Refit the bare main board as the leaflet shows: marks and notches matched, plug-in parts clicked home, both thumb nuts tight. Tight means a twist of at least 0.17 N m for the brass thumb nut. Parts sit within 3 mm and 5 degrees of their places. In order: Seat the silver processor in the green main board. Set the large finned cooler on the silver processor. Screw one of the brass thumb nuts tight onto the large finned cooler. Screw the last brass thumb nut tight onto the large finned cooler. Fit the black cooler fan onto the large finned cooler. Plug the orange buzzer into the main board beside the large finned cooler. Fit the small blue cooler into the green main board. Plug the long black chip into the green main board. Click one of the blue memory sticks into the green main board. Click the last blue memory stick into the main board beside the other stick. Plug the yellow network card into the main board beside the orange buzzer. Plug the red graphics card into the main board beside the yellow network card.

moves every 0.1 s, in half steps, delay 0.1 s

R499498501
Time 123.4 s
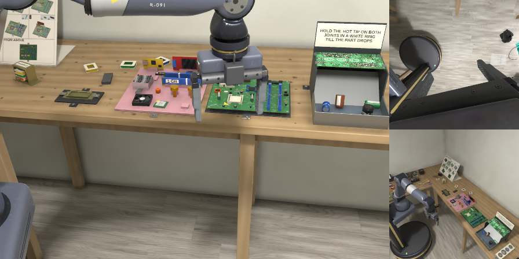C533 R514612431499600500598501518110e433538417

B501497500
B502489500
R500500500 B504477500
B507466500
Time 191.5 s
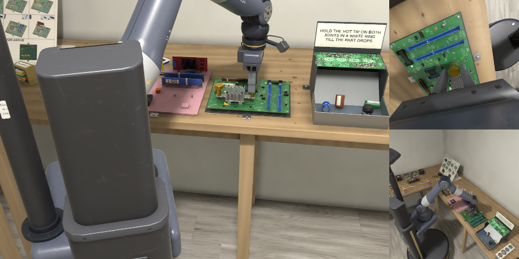C533 R538654534500600499500499400032e495544483

R499500499500382500500
R499498499500384500500
R500498500500382500500
R500498500500380500500
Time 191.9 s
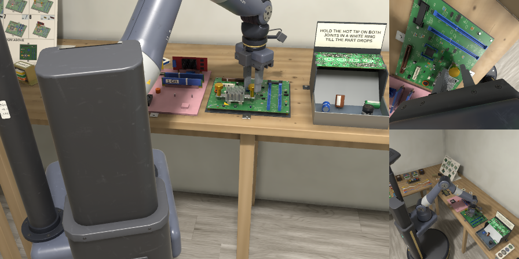C533 R538654534500600499578499437032e495544483

R499500499500382500500
R499500499500382500500
R499498499500382500500
R500498500500382500500
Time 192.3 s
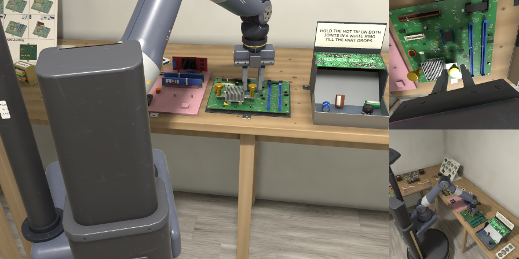C533 R538654534500600499598500521032e495544483

R500498500500384500500
R499500499500382500500
R499500499500382500500
R499498499500382500500
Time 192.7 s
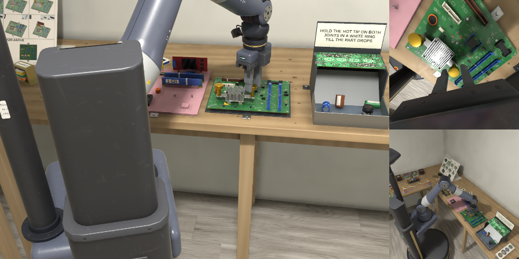C533 R538654534500600499545501589032e495544483

R499498499500382500500
R499500499500380500500
R500500500500388500500
R500498500500430500500
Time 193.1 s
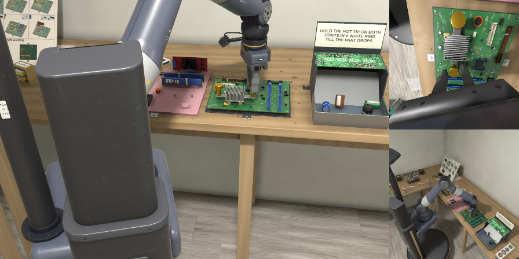C533 R538654534500600499460501592032e495544483

hold
R499498499500496500500
hold
hold
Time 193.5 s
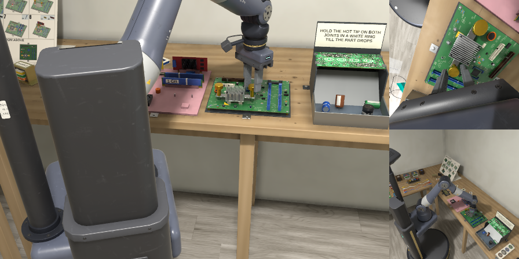C533 R538654534500600499442501581032e495544483

R501500499500550500468
R501500499500600500500
R499500499501618499500
R497500500501618499500
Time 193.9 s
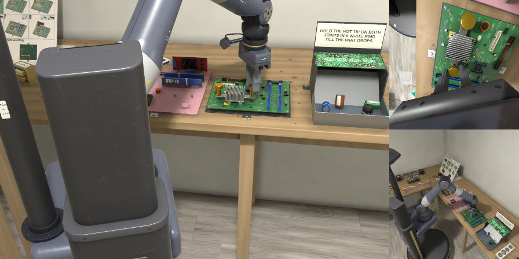C533 R538654534500600499485501599024e495544483

R497500500500618500500
R497500500500620500500
R497500500500620500500
R497500500500620500500
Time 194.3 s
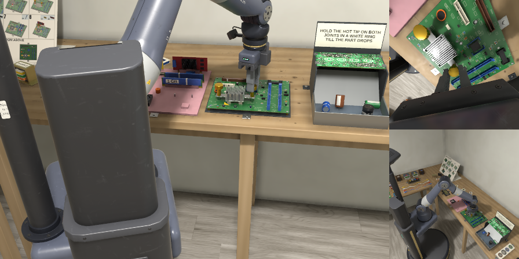C533 R538654534500600499568501573023e495544483

R497500500500618500500
R499500501500620500500
R499500501501618499500
R500500500501618499500
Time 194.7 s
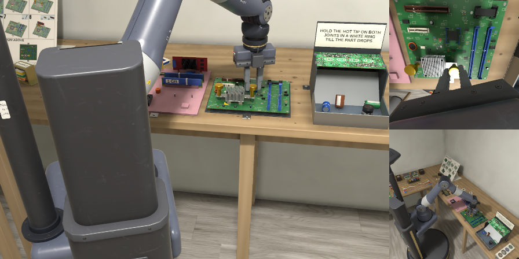C533 R538654534500600499600500493023e495544483

R500500500500618500500
R500500500500618500500
R500500500500618500500
R500500500499620499500
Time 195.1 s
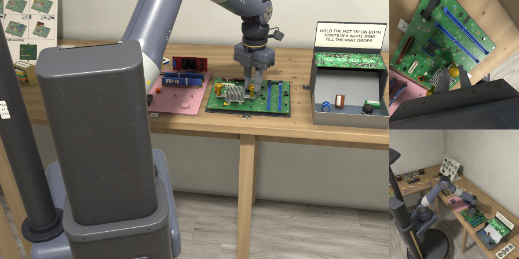C533 R538654534499600499558500418023e495544483

R500500500499618499500
R500500500499620499500
R500500500499618499500
R500500500499618499500
